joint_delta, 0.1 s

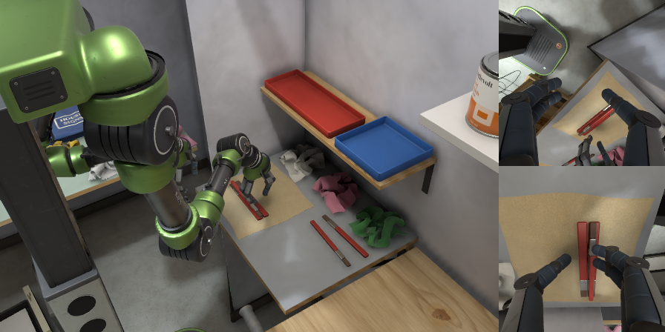R joints -43 7 88 -27 -65 -135, 464 79 961, 0 1 -100, -100 -6 0, 30, tips 0 -25 146, 12 23 147, -12 23 147. L joints -14 -39 132 -33 -63 -123, 292 225 1002, 8 -1 -100, 83 56 6, 59, tips 0 39 145, 12 -38 147, -12 -38 147. Torso joints 816. Base. Camera -50 -884 1997, 35 68 -64, 86 -50 -7

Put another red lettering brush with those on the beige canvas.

R564476527531521440501t500500500i500500500m500500500 L500500500500500500501t500500500i500500500m500500500 B500500500
